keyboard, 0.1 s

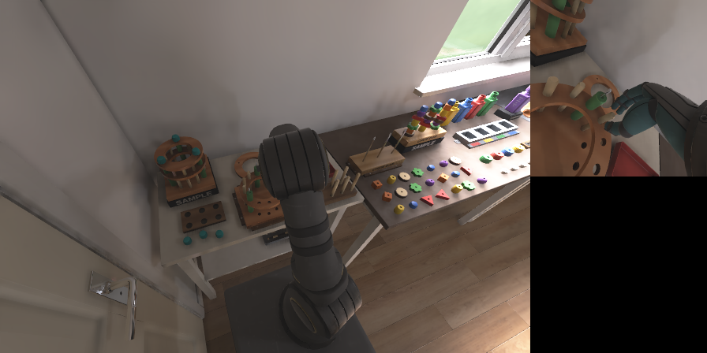R 7 602 557, -1 100 4, -35 -4 94, 23, tips 12 21 105, 20 57 105, 6 57 105. Base. Camera 744, 0 76 64, 100 0 0

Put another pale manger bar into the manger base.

> d16 r2 s4 q4
